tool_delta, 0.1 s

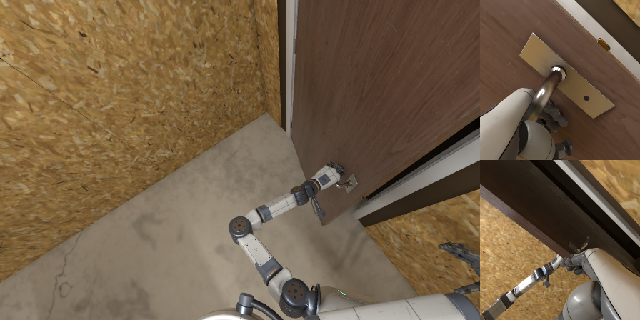R 468 852 -38, -100 5 4, 5 4 100, 96, tips 15 -12 123, 21 106 124, 4 106 125, -13 107 122, -28 104 102. L 232 1052 315, 40 82 41, -76 55 -35, 20, tips 15 -29 124, 21 -64 126, 4 -64 125, -12 -65 122, -29 -61 108. Camera 2007, -16 92 36, 99 17 0

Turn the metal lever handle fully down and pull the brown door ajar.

R500500500t500500500i500500500r500500500 L489498488506485509499t500500500i500500500m500501500l501494501
